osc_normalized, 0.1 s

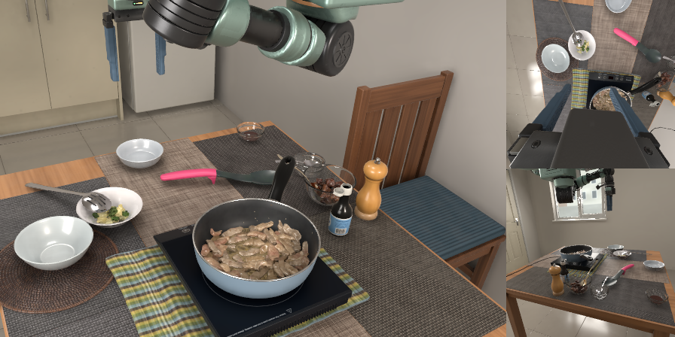R 274 236 395, 0 0 -100, 1 -100 0, 76. Camera -597 523 757, 72 -46 -53, -50 -86 7

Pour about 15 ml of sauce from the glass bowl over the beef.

[0.050, -0.081, -0.060, -0.024, -0.009, 0.045, -0.80]
